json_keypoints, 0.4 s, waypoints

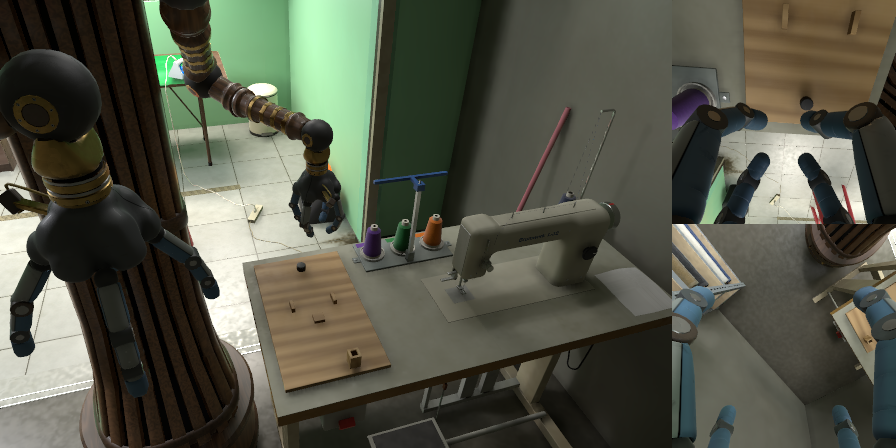R 678 -2 553, 0 0 -100, 0 100 0, 195, tips 0 -110 179, 109 0 179, 0 109 179, -109 0 179. L 144 510 173, 0 0 -100, 64 -77 0, 58, tips 0 39 178, 39 0 179, 0 -39 179, -39 0 178. Base. Camera 1165 37 1010, -71 37 -60, 45 89 3
{"right": {"points": [678.5, -2.0, 672.8, 678.2, -110.0, 553.1, 678.2, 105.4, 552.6], "thumb": [0.0, -109.6, 178.9], "index": [109.4, 0.0, 179.0], "middle": [0.0, 109.4, 179.0], "ring": [-109.4, 0.0, 179.0]}, "left": {"points": [143.5, 510.2, 293.0, 168.8, 479.8, 173.1, 118.6, 540.1, 172.9], "thumb": [0.0, 39.4, 178.4], "index": [39.3, 0.0, 178.9], "middle": [-0.1, -38.7, 178.8], "ring": [-38.7, -0.2, 178.4]}, "base": [0.0, 0.0, 0.000]}

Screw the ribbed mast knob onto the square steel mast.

{"right": {"points": [678.4, -2.4, 672.9, 678.3, -110.2, 553.0, 678.4, 105.2, 552.8]}, "left": {"points": [137.4, 461.2, 207.7, 162.2, 431.0, 87.6, 111.9, 491.6, 87.8], "thumb": [0.0, 39.5, 178.4], "index": [39.2, 0.0, 179.0], "middle": [0.0, -39.0, 178.9], "ring": [-38.9, -0.1, 178.5]}, "base": [0.0, -0.1, 0.000]}
